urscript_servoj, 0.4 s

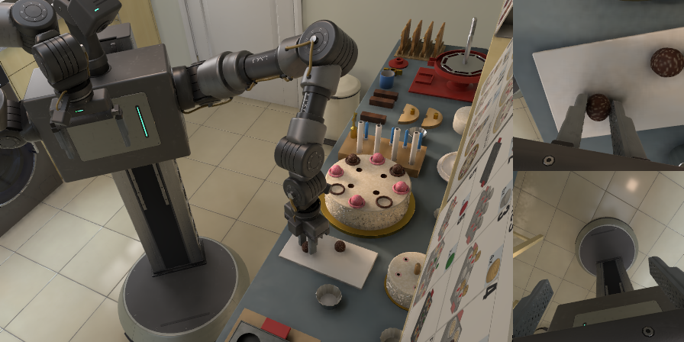R joints 155 5 -100 110 -54 58 -150, 317 0 1201, 0 0 -100, 0 -100 0, 110. L joints -51 135 22 116 -45 9 82, 448 416 866, 0 0 -100, 91 41 0, 27. Torso joints 673. Base. Camera 1135 226 1758, -74 10 -66, 22 97 -10
servoj([2.7019, 0.0805, -1.7534, 1.9253, -0.9352, 1.0046, -2.6239]) # right
rq_move(0) # right
servoj([-0.8957, 2.3493, 0.3873, 2.0211, -0.7941, 0.1514, 1.4356]) # left
rq_move(193) # left
set_torso([0.673])
set_base([0.000, 0.000, 0.0000])

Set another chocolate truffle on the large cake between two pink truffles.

servoj([2.7023, 0.0813, -1.7519, 1.9270, -0.9349, 1.0043, -2.6220]) # right
servoj([-0.8208, 2.3391, 0.3761, 2.0351, -0.8290, 0.1977, 1.4266]) # left
rq_move(199) # left
